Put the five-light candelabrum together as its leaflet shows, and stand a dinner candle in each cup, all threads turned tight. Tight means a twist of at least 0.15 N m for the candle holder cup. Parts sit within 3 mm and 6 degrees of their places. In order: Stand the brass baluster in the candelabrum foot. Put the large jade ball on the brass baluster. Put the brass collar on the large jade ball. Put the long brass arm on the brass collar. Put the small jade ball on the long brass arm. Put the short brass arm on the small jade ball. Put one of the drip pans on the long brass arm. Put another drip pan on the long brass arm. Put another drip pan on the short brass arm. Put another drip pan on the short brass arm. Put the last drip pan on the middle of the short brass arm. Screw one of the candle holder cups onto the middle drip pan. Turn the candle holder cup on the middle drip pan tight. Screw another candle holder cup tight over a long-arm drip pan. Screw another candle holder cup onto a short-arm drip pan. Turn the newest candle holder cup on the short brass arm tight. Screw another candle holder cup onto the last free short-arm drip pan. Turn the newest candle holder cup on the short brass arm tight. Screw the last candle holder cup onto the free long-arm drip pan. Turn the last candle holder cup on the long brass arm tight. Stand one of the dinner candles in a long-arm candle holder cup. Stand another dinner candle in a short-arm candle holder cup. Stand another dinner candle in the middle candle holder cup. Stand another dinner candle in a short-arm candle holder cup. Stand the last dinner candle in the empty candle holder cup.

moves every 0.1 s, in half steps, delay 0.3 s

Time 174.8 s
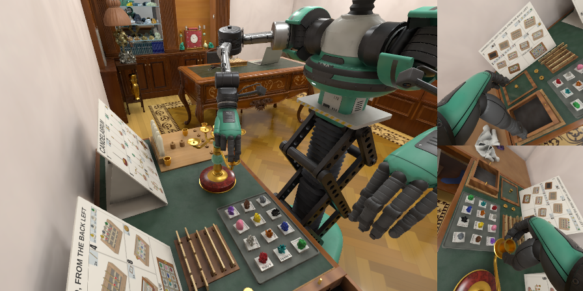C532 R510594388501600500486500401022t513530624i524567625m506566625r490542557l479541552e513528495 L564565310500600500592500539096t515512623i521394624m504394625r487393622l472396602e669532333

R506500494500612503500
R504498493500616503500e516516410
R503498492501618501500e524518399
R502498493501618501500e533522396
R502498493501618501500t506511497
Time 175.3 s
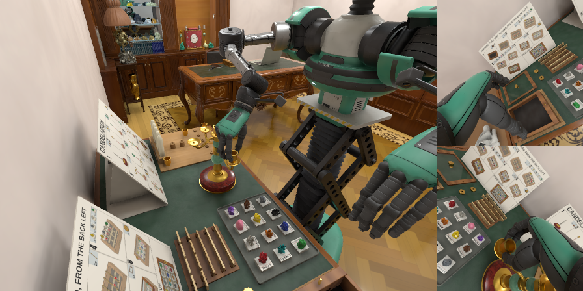C532 R511595388501600499416501446021t513530624i524567625m506566625r490542556l478542551e515531482 L564565310500600500592500539096t515512623i521394624m504394625r487393622l472396602e669532333

R502498493501618501500
R499498493501618501500e557526406
R499498493501618501500e560506409
R497498494501596501500
R499498496501554501500
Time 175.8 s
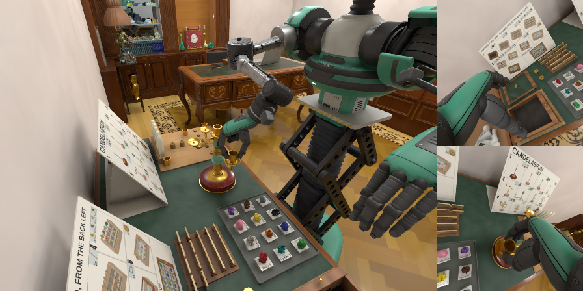C532 R511595388501600499410501544022t513530624i524567625m506566625r490543556l478542551e525538458 L564565310500600500592500539096t515512623i521394624m504394625r487393622l472396602e669532333

hold
hold
R496500499500488500500t504508498i499495498
R493500498500472500500t501503499i500498499m500498499e484486515
R493500498500438500500t499500500i500501500m500501500
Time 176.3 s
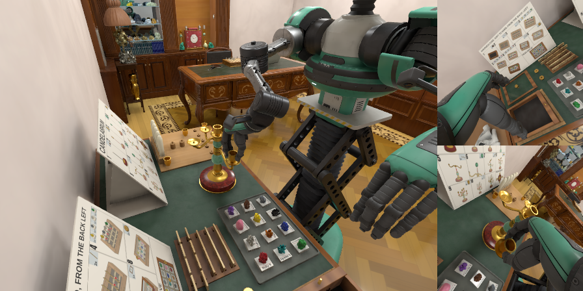C532 R511595387500600500446501584022t514530624i524568625m506566625r490543556l478542551e532537449 L564565310500600500592500539096t515512623i521394624m504394625r487393622l472396602e669533333

R494498497499406499500t500499500m500502500
R497500500501386499500i500502501e446468580
R499500501500384500500i500501500
R501500504500384500500i500499500
R501498504499384499500t498502499i500499500e463470594
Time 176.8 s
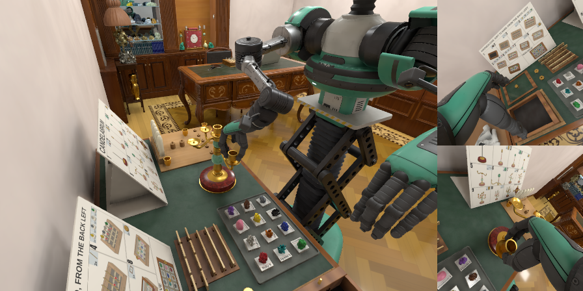C532 R510595387501600499412501548025t514528624i524568625m505568625r490543556l478542551e523532460 L564565310500600500592500539096t515512623i521394624m504394625r487393622l472396602e669532333

R501498504499384499500
R500498503499384499500
R497500503499384499500e486484583
R499500501499386499500t499502500e493470556
R499498501499400499500
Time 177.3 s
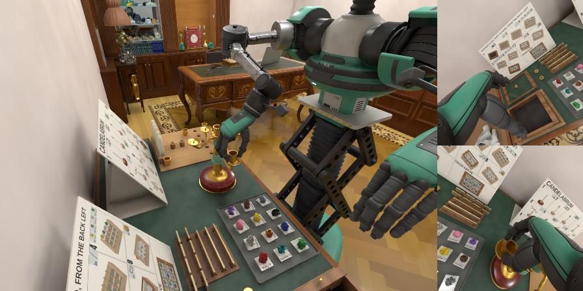C532 R511595387501600500413501450026t514527623i524568626m505568625r490543556l478542551e514526484 L564565310500600500592500539096t515512623i521394624m504394625r487393622l472396602e669532333

R497496500499414499500t500501500
R496500499499424499500
R496498499499426499500
R496498499497426500500e501560496
R497498500497424500500e506580483
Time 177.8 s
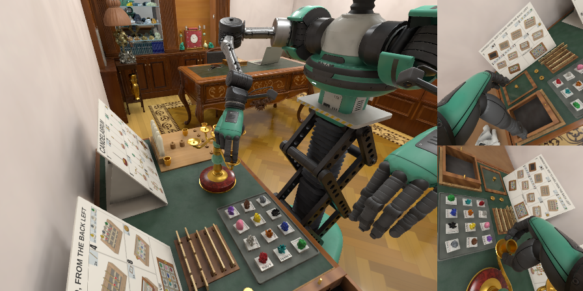C532 R511594388500600501484501401025t513528624i524568626m505569625r490543556l478542551e513522492 L564565310500600500592500539096t515512623i521394624m504394625r487393622l472396602e669532333

R497500500499410499500e513582456
R499500499501394499500t500503500
R501502499501386499500
R501502499501384499500
R503500500500390497500
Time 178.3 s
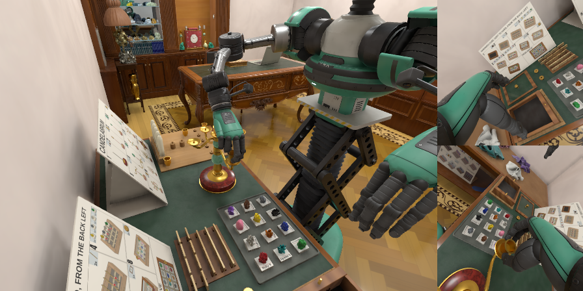C532 R510594388500600499552500414026t514528624i524568626m505568625r490543556l478542551e516538484 L564565310500600500592500539096t515512623i521394624m504394625r487393622l472396602e669532333

R503500500500400500500e556474368
R501498499501418501500t499502499
R501496499501452501500
hold
hold
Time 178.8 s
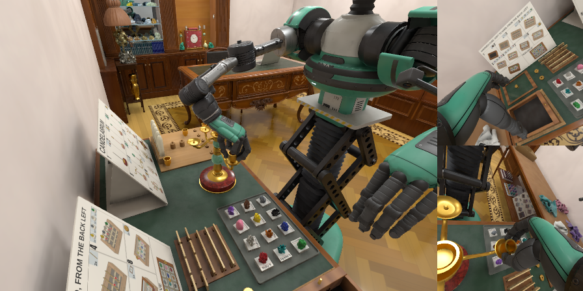C532 R510595388501600499600499490025t514528624i524569626m505568625r490543556l478542551e527535454 L564565310500600500592500539096t515512623i521394624m504394625r487393622l472396602e669532333

hold
R501498501501510501500t501499500i500496500m501497500r500498510l501497509
R501498501501528501500t502502500i500498500m501499500l501497508
R501500501501560501500t502507499i500496499m501498499r500499506l501499505
R500500503500590500500t502512497i499496498m500497498r500501498l500501498e437512622
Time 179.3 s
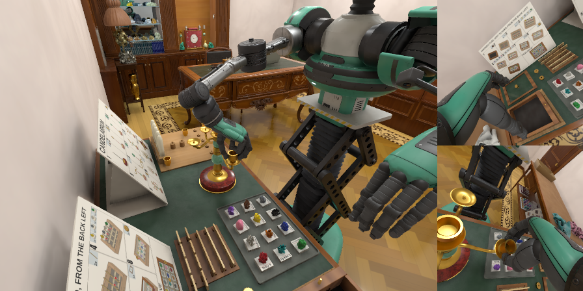C532 R510595388501600499600499503026t513527624i524568626m505568625r490542556l478542551e529535451 L564565310500600500592500539096t515512623i521394624m504394625r487393622l472396602e669532333

R499498504500610500500t502512497i499495498r500500497l501500497
R500498503499616501500t502512497m500496499r500500497l501500498
R503496500497612500500i499493499r500500497l501501498e471490617
R504496501497606500500t502510498l500500498
R503498500499598499500r500500497l500500498
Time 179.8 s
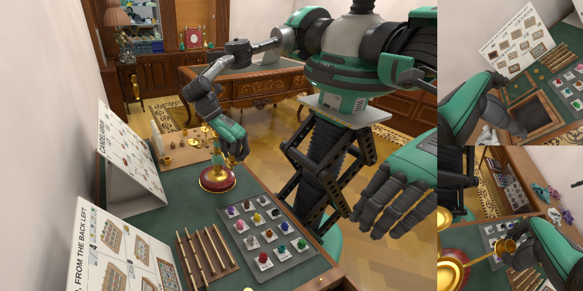C532 R510595388500600501580501440022t514529623i524566625m506566624r490541562l479540556e517537479 L564565310500600500592500539096t515512623i521394624m504394625r487393622l472396602e669532333

R503498500500590500500r500501497l500500498
R504498501500584500500
R504498501499582501500
R503500500499582501500t504510497i499494498r500501498l500501499
R504498499500584500500
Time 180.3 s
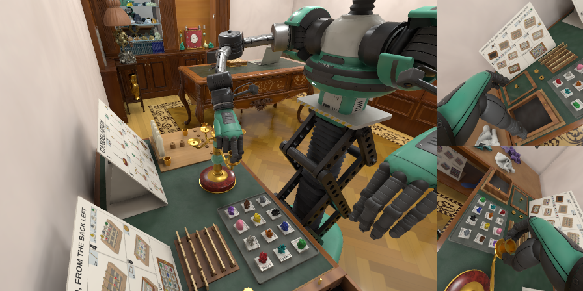C532 R510594388501600500507500400022t513529624i524566625m507566624r490541558l479540553e513529494 L564565310500600500592500539096t515512623i521394624m504394625r487393622l472396602e669532333

R503498497501594501500
R503500497501608501500
R503498497500616503500e511516422
R501498496500618503500
R501498496503618503500
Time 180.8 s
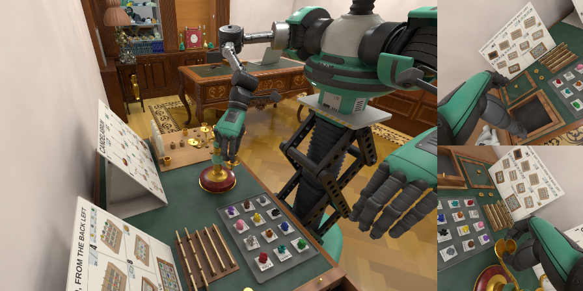C532 R511595388502600500436501423022t514529624i524566625m507566625r490542556l478541552e514529488 L564565310500600500592500539096t515512623i521394624m504394625r487393622l472396602e669532333

R500498494503618503500e539526393
R500498494501618501500
R500498494501618501500
R499498496503618500500e560522406
R499498496503612500500t505510498r499501500l500501499e558494413
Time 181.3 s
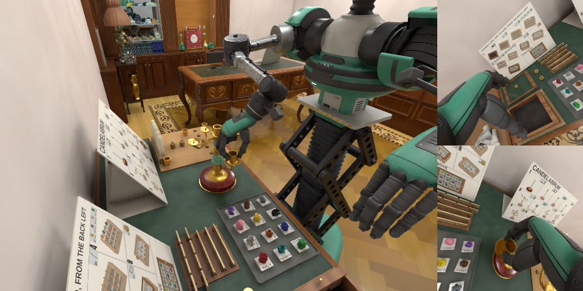C532 R511595387501600499401501514022t514529624i524566625m507566624r490542556l478541552e521536465 L564565310500600500592500539096t515512623i521394624m504394625r487393622l472396602e669532333

R500498497501576501500
R500496497501534501500
R499498499m499494498
hold
R499498499501498501500t502508498i499494498m500495498
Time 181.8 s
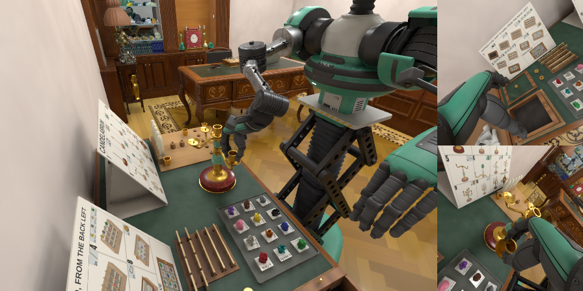C532 R511595387501600499445501584022t515530624i524567625m507567625r490543556l478542551e532537449 L564565310500600500592500539096t515512623i521394624m504394625r487393622l472396602e669532333

R499498499501488501500t501503499i500498499m501499499
R496498499500474500500t499500500i500501500m501501500e484488515
R494498500500442500500t500499500i500501500m500502500
R496500501500408500500t500499500i500501500
R499500501500388500500e446468577
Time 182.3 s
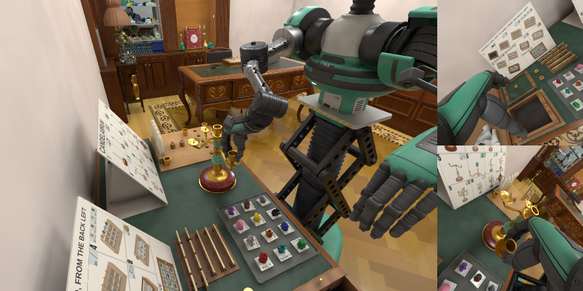C532 R511595387501600500442501581023t515529624i524567625m506567624r490543556l478542551e530536450 L564565310500600500592500539096t515512623i521394624m504394625r487393622l472396602e669532333

R501500504500384500500
R501498504500384500500
R501498504500384500500m500499500e462470596
R499498501499384499500
R499498501499382499500e477478597
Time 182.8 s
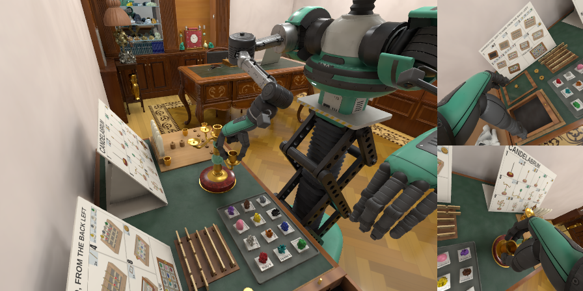C532 R511595387501600500401501511027t515527624i524568625m506568625r490543556l478542551e518530469 L564565310500600500592500539096t515512623i521394624m504394625r487393622l472396602e669532333

R499500501499382499500t499502499
R500500503499384499500e492472566
R499500501499398499500
R497496500497414500500
R497498500499424499500t500500501
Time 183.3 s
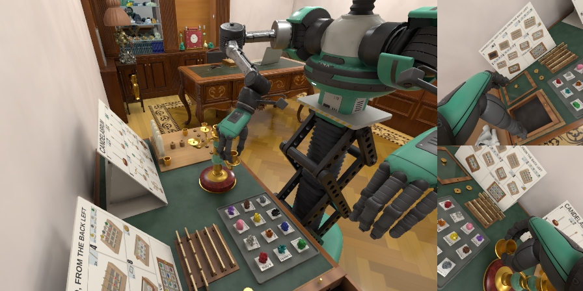C532 R511595387501600501439501421026t515528624i524568625m506568625r490543556l478542551e513524490 L564565310500600500592500539096t515512623i521394624m504394625r487393622l472396602e669533333

R496498501499426499500t500500501m501498500
R496498499499426499500e503552494
R499498499497424500500e507576485
R500500500499412499500e513580459
R499502501500396500500t500501499m500498499
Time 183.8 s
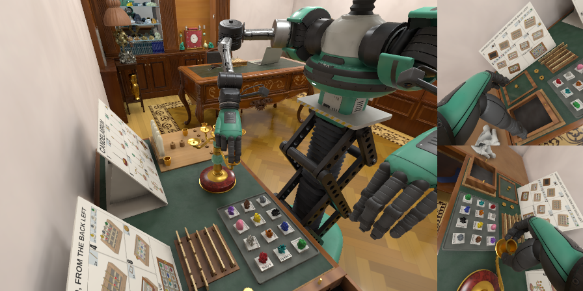C532 R510594388501600500507500400026t515527624i524568625m507568625r490543556l478542551e513527492 L564565310500600500592500539096t515512623i521394624m504394625r487393622l472396602e669533333

R500502500500386500500
R501500499500382500500m499498499
R503500500500388500500
R500500500500398500500e560474370
R500500500500416500500t500502500m500501500
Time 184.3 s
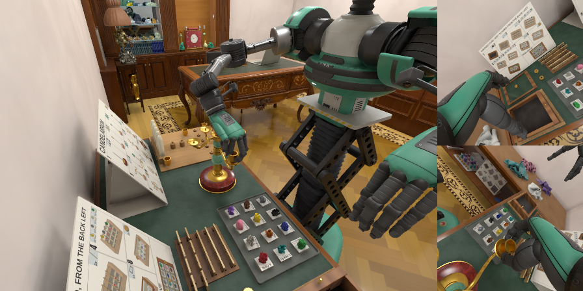C532 R510595388501600500580500440026t515527624i524568625m507567625r490543556l478542551e519539473 L564565310500600500592500539096t515512623i521394624m504394625r487393622l472396602e669532333

R500496500501450501500t499503500
hold
R497498503501496504500t499505499
Rt499506499
hold
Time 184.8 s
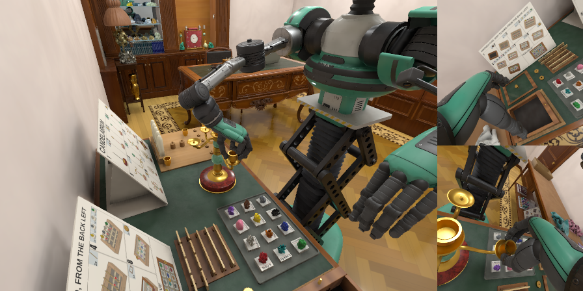C532 R511595387502600499600498504028t515525624i524568625m506567624r490543556l478542551e530535450 L564565310500600500592500539096t515512623i521394624m504394625r487393622l472396602e669532333

R500498500501504501500t500501500i500497500m500498501r501497510l501497509
R499498499500514500500t501503500i500499500m500500501
R497498500499534501500t501507499i500498500m500499500r500499506l501498505
R496500501500568503500t501512497i499497499m500497498r500501498l500501498e442510598
R497500503501596501500r500500497l501500497
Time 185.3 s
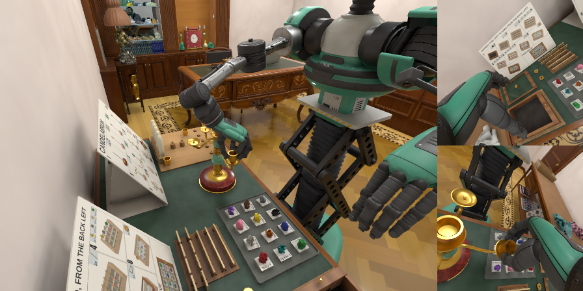C532 R510595388501600500600499503026t514526624i524567625m506567625r490541561l479540555e529535452 L564565310500600500592500539096t515512623i521394624m504394625r487393622l472396602e669532333

R500498506500612500500t502511497i499496499m500496499r500500497l501500498e445508639
R501496504497614500500t502509498i499495499m500496499r500500497l500501498
R503496503497610500500t503510498i499494499m500494499l500500498e473484613
R501498501499606501500m500494498r500500497l500500498
R503498500500598500500t503511497l500501498
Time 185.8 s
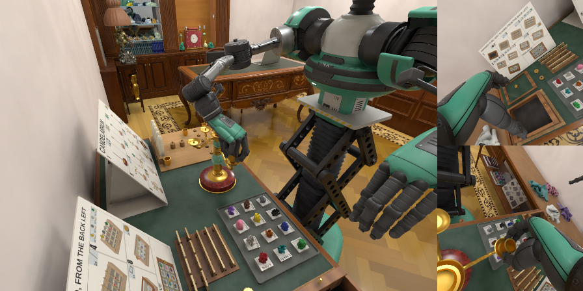C532 R509595388500600501578501437023t514530624i523567625m506567625r490541562l479539556e516537480 L564565310500600500592500539096t515512623i521394624m504394625r487393622l472396602e669532333

R504498501497588500500i500493498r500501497l500501498
R504498501497582500500
R504498501500580500500
R504498499500582500500r499501499l500501499
R504498499501586501500
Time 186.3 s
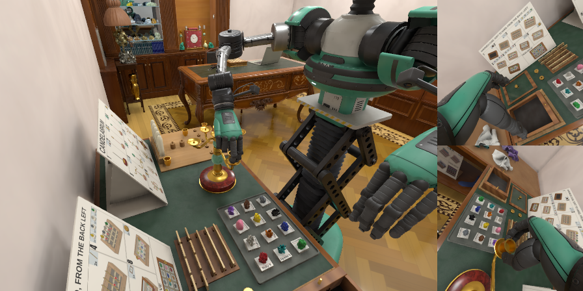C532 R510595388500600500504500400022t514529624i524567625m506566625r490541557l479541552e513529494 L564565310500600500592500539096t515512623i521394624m504394625r487393622l472396602e669532333

R504498499500598503500
R503498497500610503500
R501498496500616503500e513518418
R501498496501618501500
R500498494501618501500t504511498r500501499e530520396
